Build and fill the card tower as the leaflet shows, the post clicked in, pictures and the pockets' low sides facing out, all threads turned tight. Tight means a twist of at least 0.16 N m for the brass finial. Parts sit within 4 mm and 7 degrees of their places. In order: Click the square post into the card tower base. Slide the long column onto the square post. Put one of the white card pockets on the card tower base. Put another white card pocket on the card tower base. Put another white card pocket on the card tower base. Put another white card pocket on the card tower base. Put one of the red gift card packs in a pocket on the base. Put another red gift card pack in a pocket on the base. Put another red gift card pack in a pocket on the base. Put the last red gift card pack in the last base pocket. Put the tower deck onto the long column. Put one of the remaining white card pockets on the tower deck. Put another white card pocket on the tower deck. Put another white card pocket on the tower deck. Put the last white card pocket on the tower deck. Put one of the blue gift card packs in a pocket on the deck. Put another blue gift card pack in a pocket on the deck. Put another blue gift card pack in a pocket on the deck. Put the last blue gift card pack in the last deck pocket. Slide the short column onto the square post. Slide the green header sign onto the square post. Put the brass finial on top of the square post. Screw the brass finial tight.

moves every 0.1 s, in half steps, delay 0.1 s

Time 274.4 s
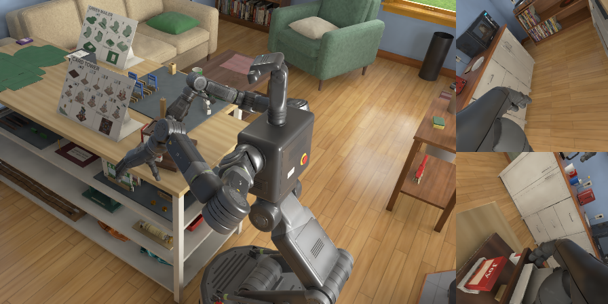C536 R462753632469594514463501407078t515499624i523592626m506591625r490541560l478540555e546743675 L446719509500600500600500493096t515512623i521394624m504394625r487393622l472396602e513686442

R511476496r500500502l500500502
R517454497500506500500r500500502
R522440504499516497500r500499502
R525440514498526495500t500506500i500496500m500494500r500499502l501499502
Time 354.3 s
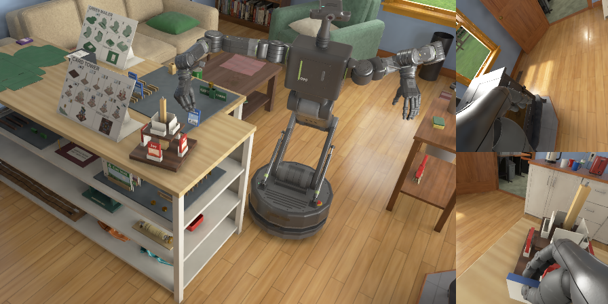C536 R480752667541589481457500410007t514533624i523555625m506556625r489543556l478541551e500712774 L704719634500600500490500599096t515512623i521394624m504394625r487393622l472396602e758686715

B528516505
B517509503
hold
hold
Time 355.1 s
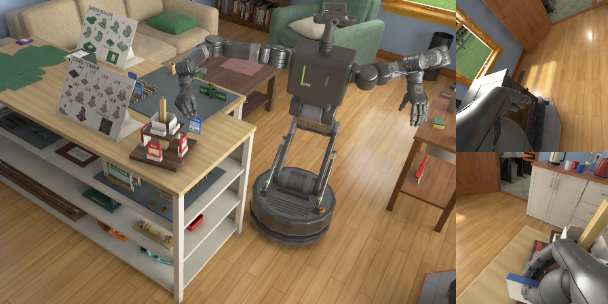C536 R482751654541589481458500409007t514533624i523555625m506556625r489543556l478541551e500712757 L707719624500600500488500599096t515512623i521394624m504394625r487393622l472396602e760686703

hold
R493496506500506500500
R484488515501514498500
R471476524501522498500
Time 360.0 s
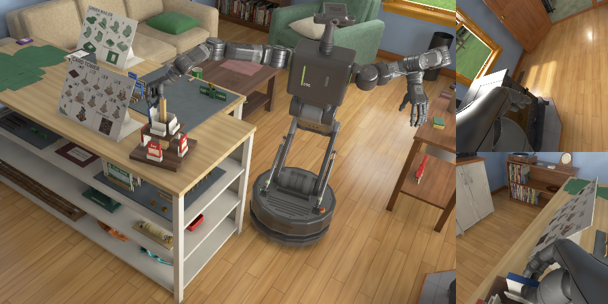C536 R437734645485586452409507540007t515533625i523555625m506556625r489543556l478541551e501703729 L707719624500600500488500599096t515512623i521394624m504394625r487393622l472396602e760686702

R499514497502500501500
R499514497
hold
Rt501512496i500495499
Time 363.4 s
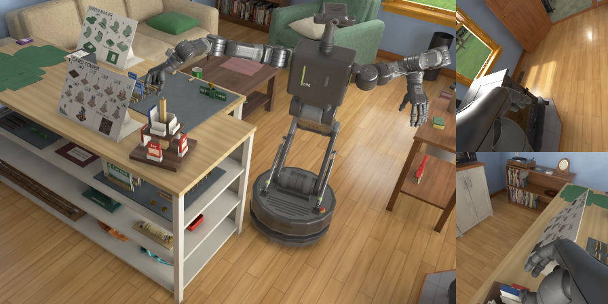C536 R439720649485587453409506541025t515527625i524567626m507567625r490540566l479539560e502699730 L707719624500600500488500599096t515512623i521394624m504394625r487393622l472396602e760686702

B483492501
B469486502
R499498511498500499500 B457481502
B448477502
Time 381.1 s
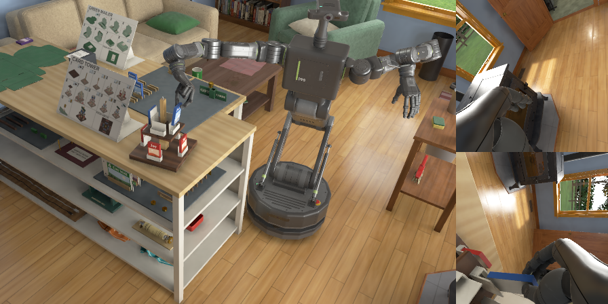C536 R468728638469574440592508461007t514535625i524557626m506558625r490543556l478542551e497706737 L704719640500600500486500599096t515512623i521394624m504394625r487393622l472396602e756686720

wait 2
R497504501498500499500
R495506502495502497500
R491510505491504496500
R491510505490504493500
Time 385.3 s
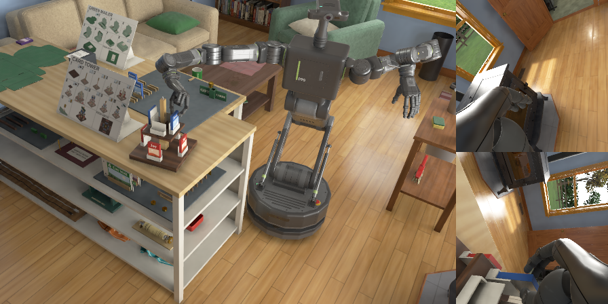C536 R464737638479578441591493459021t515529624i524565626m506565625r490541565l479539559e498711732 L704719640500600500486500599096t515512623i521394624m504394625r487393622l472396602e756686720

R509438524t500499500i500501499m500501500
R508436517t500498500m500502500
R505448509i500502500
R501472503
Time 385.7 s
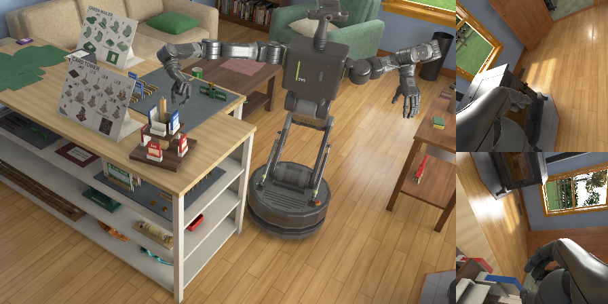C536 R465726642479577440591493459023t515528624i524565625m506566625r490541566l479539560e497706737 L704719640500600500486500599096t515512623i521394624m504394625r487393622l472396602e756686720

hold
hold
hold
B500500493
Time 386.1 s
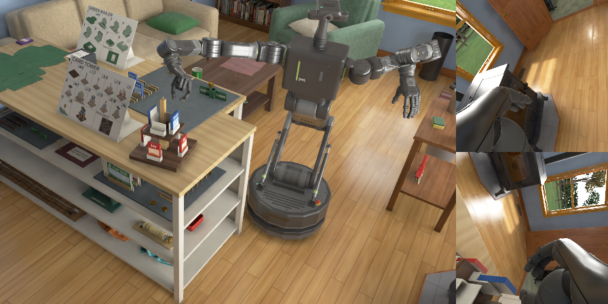C536 R465722643479578441591493459025t515527624i524567625m506567625r490541566l479539560e497705736 L704719640500600500486500599096t515512623i521394624m504394625r487393622l472396602e756686720

B500499478
R500502500 B500499460
B500498445
B500498437
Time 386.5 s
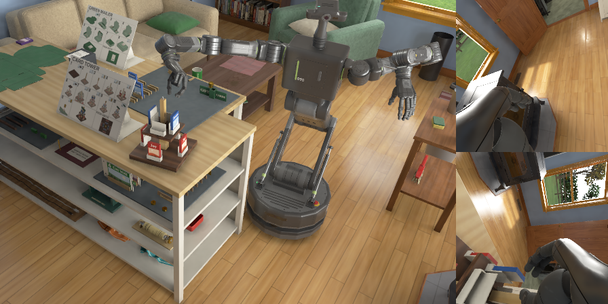C536 R458722656474578443587493452025t515527624i524567625m506567625r490541566l479539560e497705744 L696719635500600500493500600096t515512623i521394624m504394625r487393622l472396602e754686713

B500498437
B500499446
B500499460
B500499478
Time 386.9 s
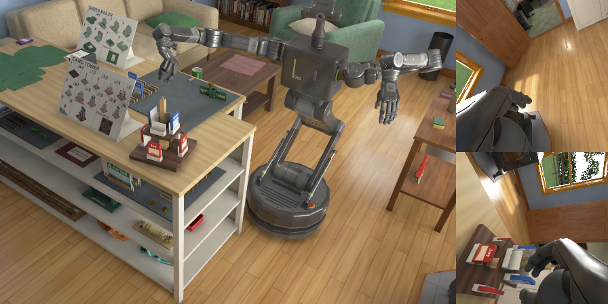C536 R445722687465578447578493438025t515527624i524567625m506567625r490541566l479539560e498705767 L676719626500600500510500599096t515512623i521394624m504394625r487393622l472396602e746686692

hold
hold
hold
hold
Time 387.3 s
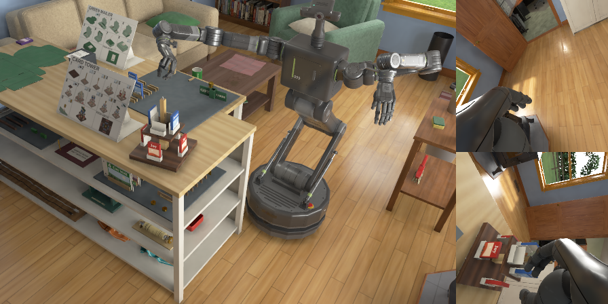C536 R443722691464578448577493436025t515527624i524567625m506567625r490541566l479539560e499705773 L673719625500600500513500599096t515512623i521394624m504394625r487393622l472396602e744686688

hold
R492510512500504500500
R483520527500508500500
R470532550503516499500
R461540566503520497500
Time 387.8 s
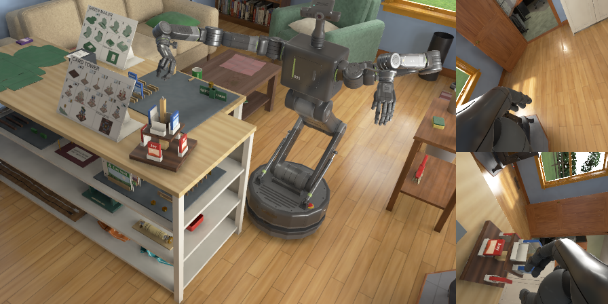C536 R441725694462578450574493434025t515527624i524567625m506567625r490541566l479539560e499706774 L673719625500600500513500599096t515512623i521394624m504394625r487393622l472396602e744686688

R453548578503528497500
R451554583503532497500
R451554583505536498500
R453552579505538498500e510508555
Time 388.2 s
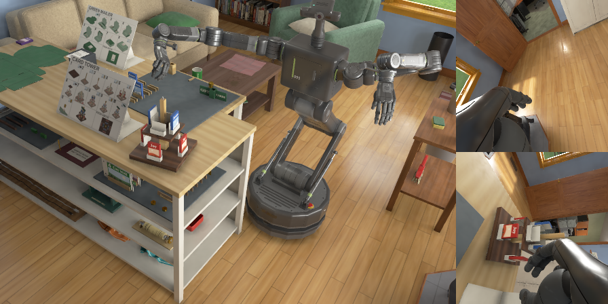C536 R432734710455580460560494420025t515527624i524567625m506567625r490541566l479539560e500710785 L673719625500600500513500599096t515512623i521394624m504394625r487393622l472396602e744686688

R456548572504540495500
R458544567504540495500
R464540558504540495500
R467536553503540497500
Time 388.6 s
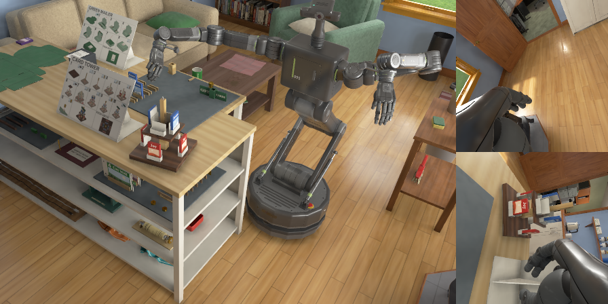C536 R423743725448582476536495407025t515527624i524567625m506567625r490541566l479539560e502712794 L673719625500600500513500599096t515512623i521394624m504394625r487393622l472396602e744686688

R469532549502540496500
R470530546502540496500
R473528540503540495500
R474528537503540495500
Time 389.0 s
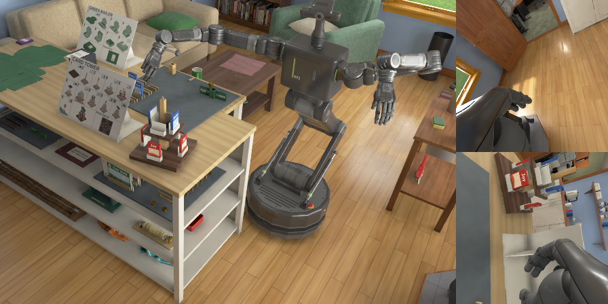C536 R416749735446584492509496401025t515527624i524567625m506567625r490541566l479539560e503713800 L673719625500600500513500599096t515512623i521394624m504394625r487393622l472396602e744686688

R475524535503540495500
R475524535503540495500
R476522533503540495500
R477524531501540494500
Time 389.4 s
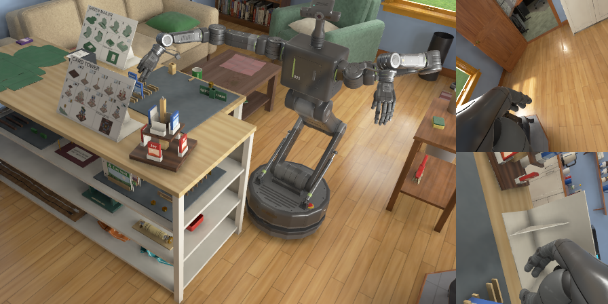C536 R411754743450586507482498402025t515527624i524567625m506567625r490541566l479539560e504714802 L673719625500600500513500599096t515512623i521394624m504394625r487393622l472396602e744686688

R477524531500538496500
R476524533500540496500
R477522531500536496500
R481520527500532496500
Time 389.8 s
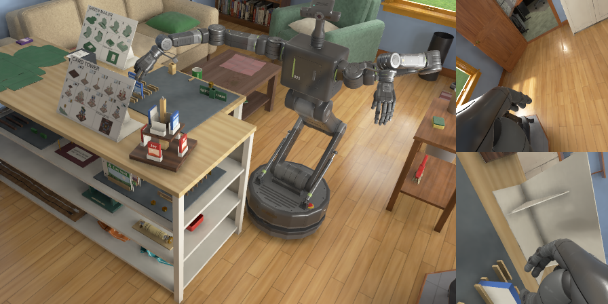C536 R407758750457588520456499410025t515527624i524567625m506567625r490541566l479539560e504714801 L673719625500600500513500599096t515512623i521394624m504394625r487393622l472396602e744686688

R485514519500524496500
R490510513499518497500e494492489
R495506506
hold
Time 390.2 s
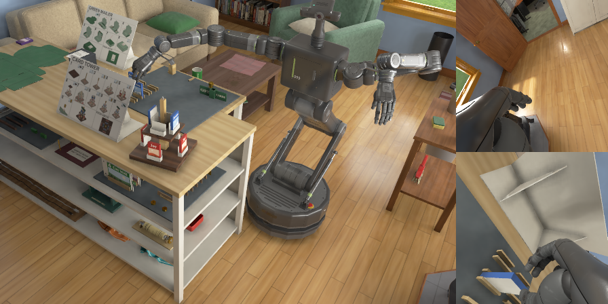C536 R404761754463589526442500418025t515527624i524567625m506567625r490541566l479539560e503714798 L673719625500600500513500599096t515512623i521394624m504394625r487393622l472396602e744686688

hold
hold
R500512500
R500522500
R500534500
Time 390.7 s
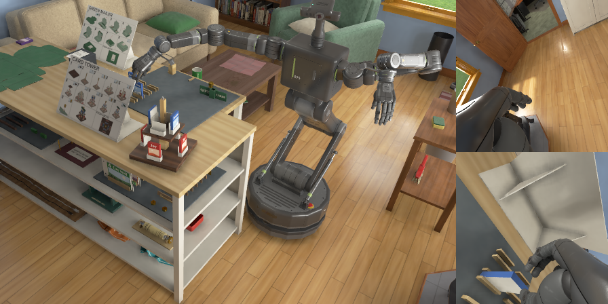C536 R404761754463589526442499418025t515527624i524567625m506567625r490541566l479539560e503713798 L673719625500600500513500599096t515512623i521394624m504394625r487393622l472396602e744686688

R501536498
R501534498
R501524498
R500514500
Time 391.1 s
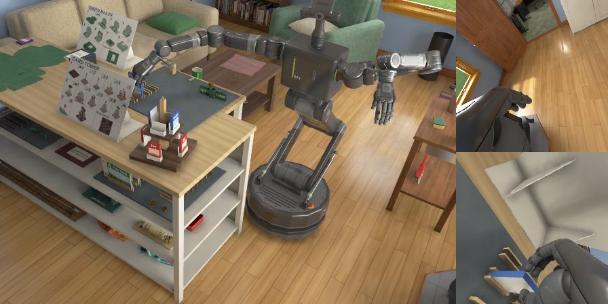C536 R404768754463589526442500418025t515527624i524567625m506567625r490541566l479539560e503715798 L673719625500600500513500599096t515512623i521394624m504394625r487393622l472396602e744686688

R500506500
hold
Rt500502500i500497500m500497500
Rt500505500i500495500m500495500
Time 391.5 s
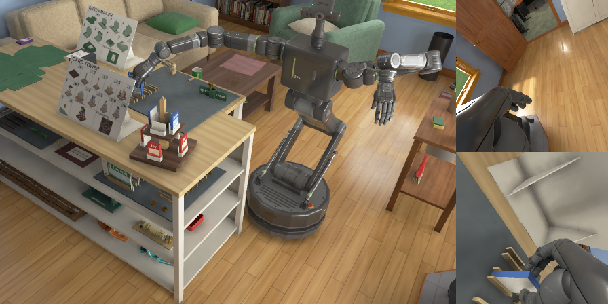C536 R404769755463589526442500418025t515527624i524567625m506567625r490541566l479539560e503716798 L673719625500600500513500599096t515512623i521394624m504394625r487393622l472396602e744686688

Ri500495500m500495500
Rt500504500i500494500m500495500
Rt500503500i500494500m500495500
Rt500503500i500494500m500495500
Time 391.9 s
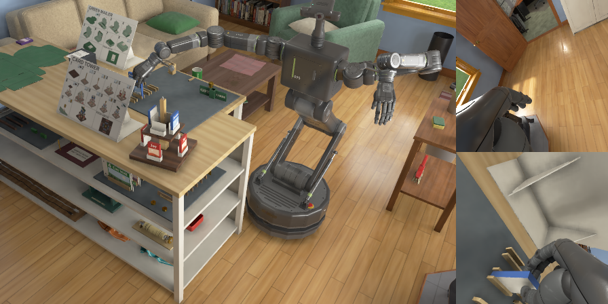C536 R404769755463589526442500418013t515532624i524560626m506560625r490541566l479539560e503716798 L673719625500600500513500599096t515512623i521394624m504394625r487393622l472396602e744686688

Rt500504500i500494500m500495500
Rt500499500i499499500m500494500
Rt500503499i499497499m500499499
Rt501509497i499496498m500498498r500500499l500500498
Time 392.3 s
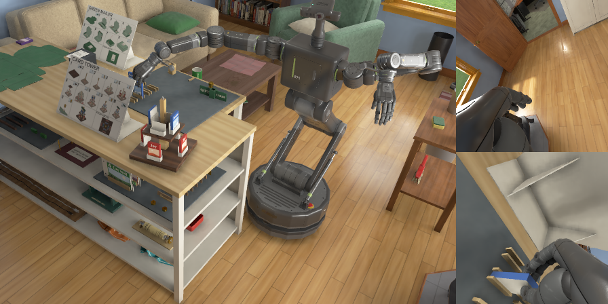C536 R404769754463589526442500418010t515531625i524556626m507555626r490541566l479539560e503716798 L673719625500600500513500599096t515512623i521394624m504394625r487393622l472396602e744686688

Rt501514496i499495498m499497497r500500497l501500497
Ri499495498
Ri499494498m499495498r500500497l501501497
Rr500500497
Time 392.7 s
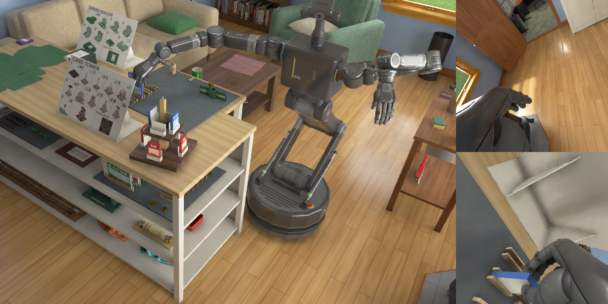C536 R404769755463589526442500418008t515534624i524556626m506556625r490541563l479539557e503716798 L673719625500600500513500599096t515512623i521394624m504394625r487393622l472396602e744686688

Rl500500498
R501502498i498493498r500500497l500500498
hold
Rr499501497l500501498
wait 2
R500484500r500501499l500501499
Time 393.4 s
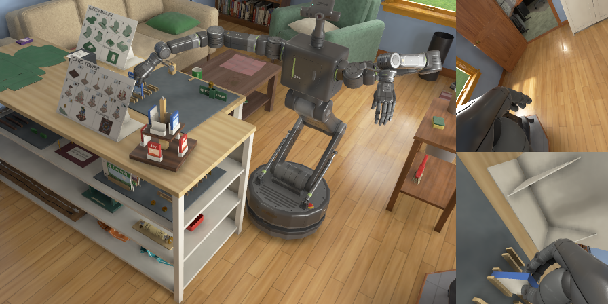C536 R404769754463589526442500418008t515533624i524556626m506556625r490541558l479541552e503716798 L673719625500600500513500599096t515512623i521394624m504394625r487393622l472396602e744686688

R500464500
R500434500
R501414498r500501499l500500499
R501394498
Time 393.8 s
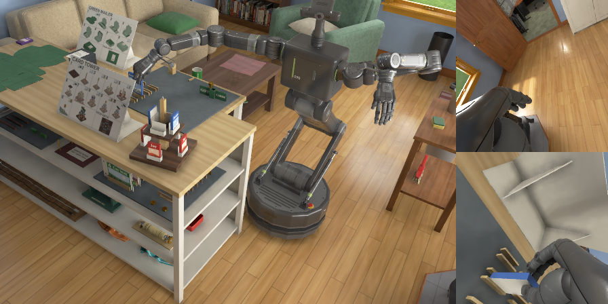C536 R404763755463589526442500418008t515533624i524556626m506556625r490542557l478542552e503714798 L673719625500600500513500599096t515512623i521394624m504394625r487393622l472396602e744686688

R501386498
R501382498e496460480 Le498500499
R501380498e496454474
R505380498
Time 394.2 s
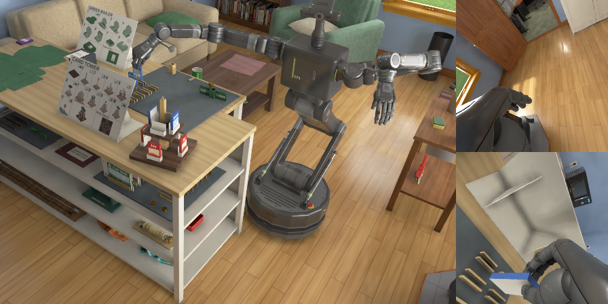C536 R404740754463589526442499418008t515534624i524556626m506556625r490543556l478542551e503708797 L673719625500600500513500599096t515512623i521394624m504394625r487393622l472396602e744686688

R507380499
R514380498
R520384496
R530386496
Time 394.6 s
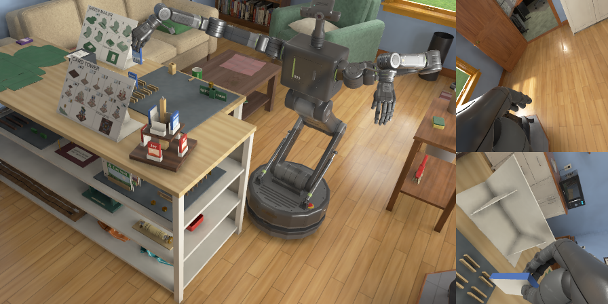C536 R406716754463589525442499418008t515534624i524556626m506556625r490543556l478542551e502699791 L673719625500600500513500599096t515512623i521394624m504394625r487393622l472396602e744686688

R539388496
R554396496e513450500
R568408496e516460518
R579432496
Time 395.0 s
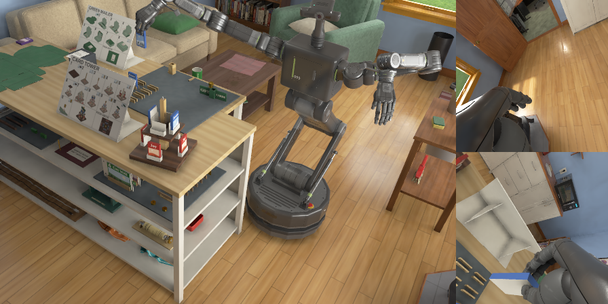C536 R413694754463589525442499418008t515534624i524556626m506556625r490543556l478542551e504689787 L673719625500600500513500599096t515512623i521394624m504394625r487393622l472396602e744686688

R581454496
R568478496
R550492497
R528502497
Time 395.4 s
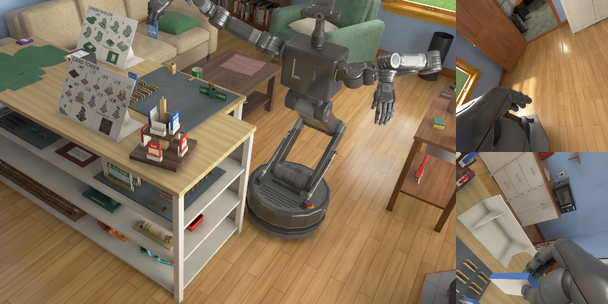C536 R427683753462589526442499418008t515534624i524556626m506556625r490543556l478542551e507689795 L673719625500600500513500599096t515512623i521394624m504394625r487393622l472396602e744686688

R510504498501500498500
hold
hold
hold
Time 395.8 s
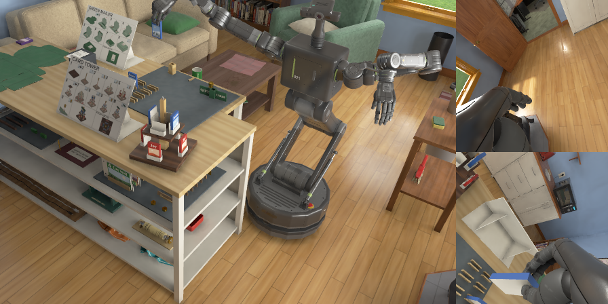C536 R432683753463589526442500418008t515534624i524556626m506556625r490543556l478542551e507690797 L673719625500600500513500599096t515512623i521394624m504394625r487393622l472396602e744686688

hold
B500500503
B500500513
Rt500511497 B500500527
B499500541
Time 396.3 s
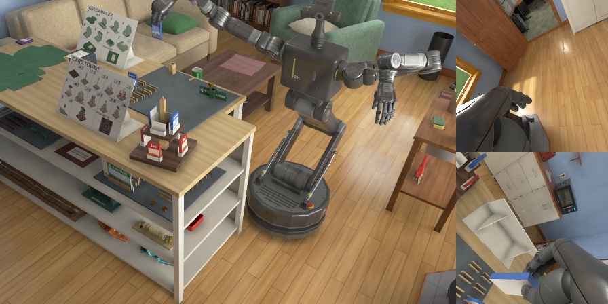C536 R432683751463589526443500418008t515534624i524556626m506556625r490543556l478542551e506690796 L675719625500600500511500599096t515512623i521394624m504394625r487393622l472396602e745686689

B499500553
B499500564
B499500571
B499500575
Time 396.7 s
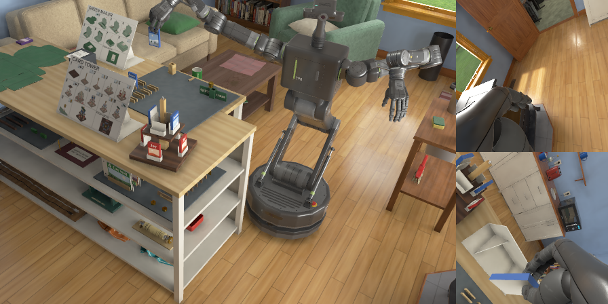C536 R433683722459589520456500410008t514533624i524555626m506556625r490543556l478542551e500690777 L692719633500600500497500600096t515512623i521394624m504394625r487393622l472396602e752686707

B499500577
B500500577
B499500573
B499500565
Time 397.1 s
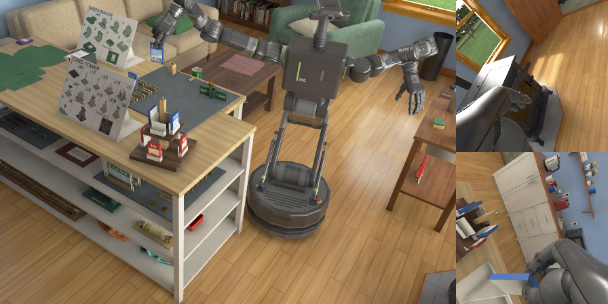C536 R443683680456589511477500403008t514533624i524555626m506556625r490543556l478542551e497690748 L715719650500600500475500597096t515512623i521394624m504394625r487393622l472396602e757686735

B499500557
B500500545
B500500531
B500500517
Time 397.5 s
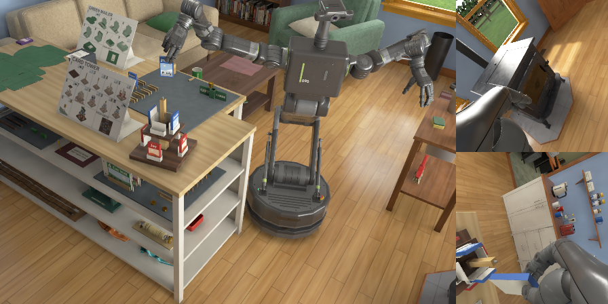C536 R457683650455589503493500400008t514533624i524555626m506556625r490543556l478542551e498690726 L730719665500600500459500591096t515512623i521394624m504394625r487393622l472396602e757686756

hold
hold
hold
hold
